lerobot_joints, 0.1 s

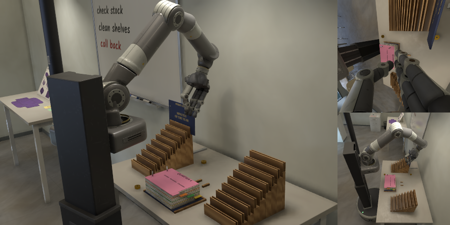R joints 21 40 27 91 -40 97 -5, 527 -3 335, -48 8 -88, 84 -26 -48, 0, tips 0 -12 175, 30 13 190, 0 12 189, -30 18 191. Torso joints 920. Base. Camera -889 -1152 861, 71 64 -28, 66 -75 -6
{"j1.pos": 21.3, "j2.pos": 40.1, "j3.pos": 26.5, "j4.pos": 91.0, "j5.pos": -39.9, "j6.pos": 97.4, "j7.pos": -5.1, "grip.pos": 0, "thumb_x.pos": 0.0, "thumb_y.pos": -12.0, "thumb_z.pos": 175.4, "index_x.pos": 30.3, "index_y.pos": 12.9, "index_z.pos": 189.7, "middle_x.pos": 0.0, "middle_y.pos": 11.6, "middle_z.pos": 189.5, "ring_x.pos": -30.3, "ring_y.pos": 18.3, "ring_z.pos": 190.7, "t1.pos": 919.9, "forward.pos": 0.0, "left.pos": 0.0, "turn_left.pos": 0.0}

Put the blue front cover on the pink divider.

{"j1.pos": 19.2, "j2.pos": 36.0, "j3.pos": 28.1, "j4.pos": 93.6, "j5.pos": -36.5, "j6.pos": 88.4, "j7.pos": 2.3, "grip.pos": 0, "thumb_x.pos": 0.0, "thumb_y.pos": -12.1, "thumb_z.pos": 175.4, "index_x.pos": 30.3, "index_y.pos": 12.9, "index_z.pos": 190.1, "middle_x.pos": 0.0, "middle_y.pos": 15.8, "middle_z.pos": 190.1, "ring_x.pos": -30.3, "ring_y.pos": 17.6, "ring_z.pos": 190.7, "t1.pos": 919.9, "forward.pos": -0.1, "left.pos": 0.0, "turn_left.pos": 0.0}
